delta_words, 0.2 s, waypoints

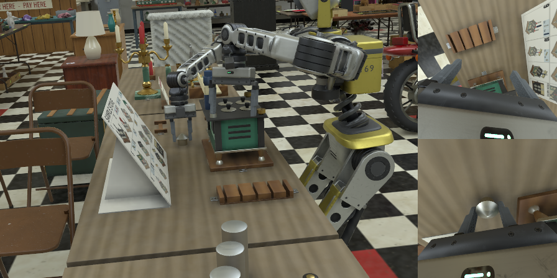R -128 571 1741, 2 98 -18, 99 0 11, 46. L 46 377 1368, -7 98 -16, -91 0 40, 109. Base. Camera 596, -2 32 95, 100 6 0

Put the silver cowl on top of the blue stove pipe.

R up 6 close 10 L open 1 B500500500
